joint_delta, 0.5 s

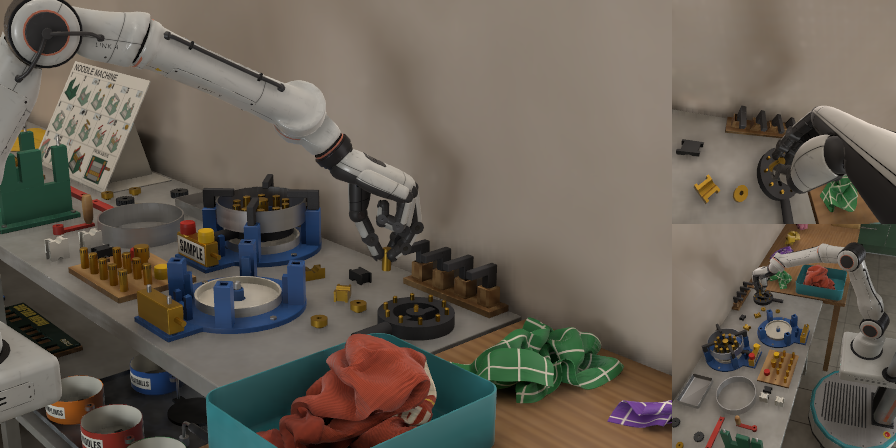R joints 22 24 93 -26 28 21, 722 -270 924, 5 -2 -100, 82 -57 5, 3, tips 21 53 176, 35 79 178, 9 76 177, -15 61 80, -31 59 72. Torso joints 437. Base. Camera -455 -1437 1513, 64 70 -31, 74 -68 -1

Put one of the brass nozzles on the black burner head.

R513528479492481510497t504517494i497487495m500495498r500500500l501500500
